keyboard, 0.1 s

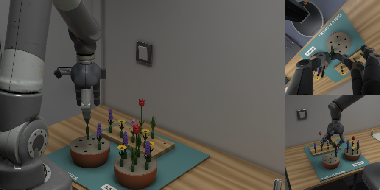R -168 620 1378, 0 100 1, -7 -1 100, 14, tips 0 -21 174, 30 95 176, 0 17 176, -30 95 176. Base. Camera 1724, 1 37 93, 100 -3 0

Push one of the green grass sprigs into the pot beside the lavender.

> d1 f6 s1 x13
